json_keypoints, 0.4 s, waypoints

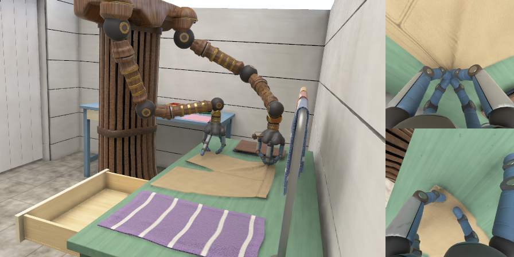R 352 277 818, 0 0 -100, 98 20 0, 33, tips 0 -28 178, 143 0 160, 0 25 178, -144 0 159. L 718 271 849, 0 0 -100, -94 -33 0, 4, tips 0 14 175, 8 2 172, 0 -9 173, -11 0 174. Base. Camera 1386 -1158 1343, -63 75 -22, 75 65 7
{"right": {"points": [351.9, 276.6, 938.5, 326.1, 271.8, 818.4, 378.0, 282.3, 818.5], "thumb": [0.0, -27.6, 178.0], "index": [143.0, 0.1, 159.8], "middle": [-0.1, 25.0, 177.8], "ring": [-144.4, 0.0, 158.7]}, "left": {"points": [718.3, 270.6, 968.9, 707.3, 266.8, 848.9, 729.7, 274.7, 849.0], "thumb": [0.0, 14.1, 174.7], "index": [8.5, 1.6, 171.9], "middle": [-0.1, -9.4, 172.8], "ring": [-10.6, -0.4, 173.8]}, "base": [0.0, 0.0, 0.000]}

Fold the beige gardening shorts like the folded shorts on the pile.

{"right": {"points": [356.0, 277.3, 937.8, 334.6, 273.2, 817.8, 376.4, 281.9, 817.7], "thumb": [0.0, -40.4, 174.4], "index": [138.5, 0.1, 163.9], "middle": [-0.1, -23.3, 163.9], "ring": [-139.4, 0.0, 162.8]}, "left": {"points": [717.9, 270.7, 969.0, 709.1, 267.5, 848.9, 727.9, 274.2, 849.0], "thumb": [0.0, -1.9, 164.4], "index": [-11.5, 0.3, 157.6], "middle": [-0.2, 12.3, 157.5], "ring": [13.3, 0.4, 156.5]}, "base": [-0.1, 0.0, 0.000]}
